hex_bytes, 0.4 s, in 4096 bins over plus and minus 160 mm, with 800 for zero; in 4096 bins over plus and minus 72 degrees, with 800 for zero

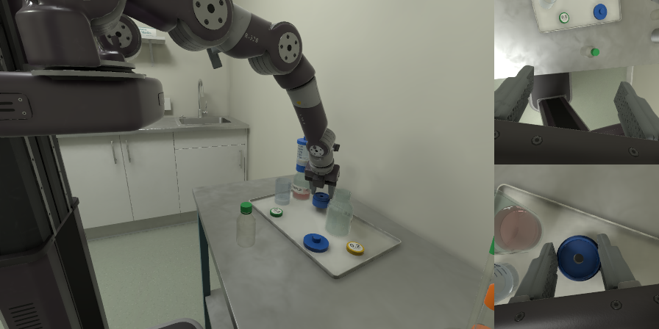R 259 335 700, 26 86 43, 86 0 -52, 47. L -89 -78 722, 34 91 -24, 12 -29 -95, 94. Base. Camera 406, 0 33 95, 100 -1 0

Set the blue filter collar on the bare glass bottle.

71A7B24268068027F4955800800800800800800000800800800
